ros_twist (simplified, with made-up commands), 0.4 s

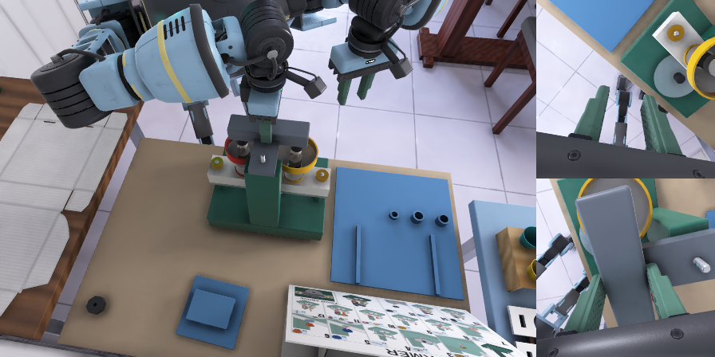R 457 -22 340, 1 1 -100, 86 -51 0, 44. L 452 166 344, 0 0 -100, -4 -100 0, 35. Base. Camera 859 -180 871, -47 18 -86, 38 93 -1

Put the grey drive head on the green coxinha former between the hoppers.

right_twist: {linear: {x: 0.000, y: 0.000, z: 0.010}, angular: {x: 0.00, y: 0.00, z: 0.00}}
right_gripper: {position: 0.034}
left_twist: {linear: {x: 0.000, y: 0.000, z: 0.000}, angular: {x: 0.00, y: 0.00, z: 0.00}}
left_gripper: {position: 0.035}
cmd_vel: {linear: {x: 0.000, y: 0.000}, angular: {z: 0.000}}
